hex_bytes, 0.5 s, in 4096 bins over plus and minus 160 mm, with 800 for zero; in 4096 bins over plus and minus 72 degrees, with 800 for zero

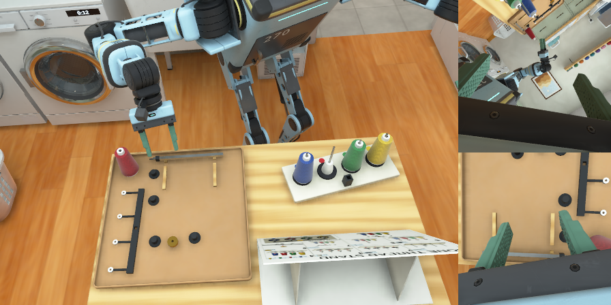R -231 827 576, 12 87 -48, -97 -1 -25, 62. L 541 691 644, -91 38 -15, -19 -73 -65, 110. Base. Camera 1008, -5 83 56, 100 6 0

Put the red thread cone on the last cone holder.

533D086B38008008006FE800800800800800800000800800800
